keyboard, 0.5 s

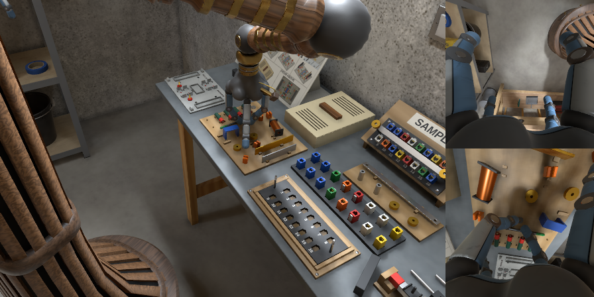R 74 749 990, 0 100 0, -100 0 6, 13, tips 0 -16 179, 144 0 159, 0 16 179, -146 0 158. L -838 511 1305, 0 100 0, 98 0 -21, 195, tips 0 110 179, 110 0 179, 0 -110 179, -110 0 179. Base. Camera 788, 0 66 75, 100 0 0

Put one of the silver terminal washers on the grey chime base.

R> f11 x4 thumb 0 4 0 middle 0 -2 0
